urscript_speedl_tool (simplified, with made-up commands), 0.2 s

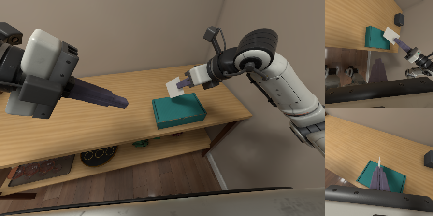R 75 284 363, -42 73 54, 84 9 54, 0. L -106 207 192, 59 74 33, 64 -67 38, 0. Base. Head -4 50. Camera 508, 0 77 64, 100 0 0

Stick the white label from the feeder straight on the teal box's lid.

right: speedl(in_tool([-0.015, -0.063, -0.016, 0.02, -0.06, 0.31]), a=5)
right: rq_move(255)
left: speedl(in_tool([0.000, 0.000, 0.000, 0.00, 0.00, 0.00]), a=5)
left: rq_move(255)
set_base([0.000, 0.000, 0.00])
set_head([0.00, 0.00])
